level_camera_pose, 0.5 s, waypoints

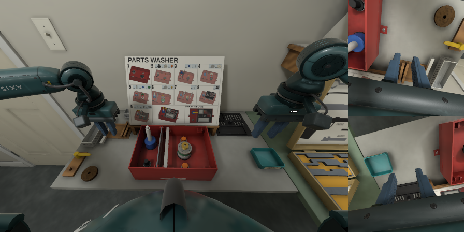R 270 275 226, 1 100 1, -100 1 2, 37. L -236 330 280, 1 100 0, -100 1 2, 23. Base. Head 0 42. Camera 478, 0 67 74, 100 0 0
R568569307501600501400501502037 L441582320501600500400501502023 B500500500 E500500

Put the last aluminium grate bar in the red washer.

L416591341501600500400501502023
